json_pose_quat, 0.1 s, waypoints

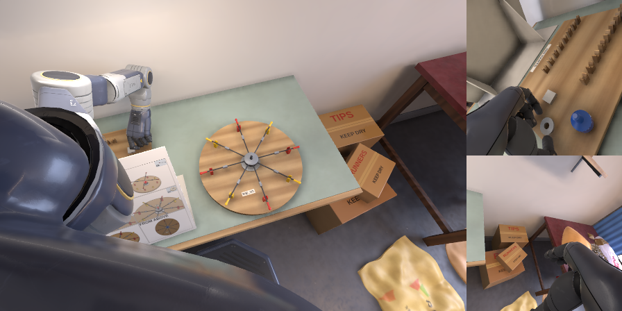R 363 -401 1253, 0 0 -100, 100 0 0, 96, tips 15 -12 123, 21 106 124, 4 106 125, -13 107 122, -28 104 102. L 348 516 796, 0 0 -100, 98 21 0, 23, tips 16 -21 106, 17 -73 107, 6 -44 74, -10 -40 66, -21 -39 59. Base. Head 25 62. Camera 91 27 1506, 42 20 -88, 42 -91 0
{"right": {"position": [0.363, -0.401, 1.253], "rotation": [0.002, -0.707, -0.707, 0.000], "gripper": 0.096, "thumb": [0.015, -0.012, 0.123], "index": [0.021, 0.106, 0.124], "middle": [0.004, 0.106, 0.125], "ring": [-0.013, 0.107, 0.122], "little": [-0.028, 0.104, 0.102]}, "left": {"position": [0.348, 0.516, 0.796], "rotation": [0.002, 0.627, 0.779, 0.000], "gripper": 0.023, "thumb": [0.016, -0.021, 0.106], "index": [0.017, -0.073, 0.107], "middle": [0.006, -0.044, 0.074], "ring": [-0.010, -0.040, 0.066], "little": [-0.021, -0.039, 0.059]}, "base": [0.000, 0.000, 0.000], "head": [0.439, 1.081]}

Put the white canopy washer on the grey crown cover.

{"right": {"position": [0.362, -0.401, 1.253]}, "left": {"position": [0.347, 0.515, 0.791], "rotation": [0.002, 0.627, 0.779, 0.001], "thumb": [0.017, -0.021, 0.106], "index": [0.016, -0.073, 0.108], "middle": [0.006, -0.043, 0.075], "ring": [-0.010, -0.040, 0.067]}, "head": [0.436, 1.081]}
